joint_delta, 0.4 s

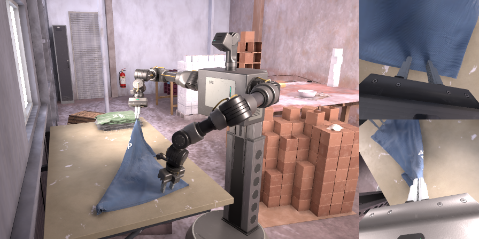R joints 124 89 -117 129 -60 9 -95, 420 -398 1020, 38 43 -82, 75 -66 0, 2. L joints 91 20 -124 83 -36 14 -113, 572 108 819, -1 -38 -93, -100 2 0, 39. Torso joints 737. Base. Camera 1244 1032 1467, -60 -75 -27, -78 63 0

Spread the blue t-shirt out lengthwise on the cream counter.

R500499500499501500501498 L493497499492503500496500 B500500500
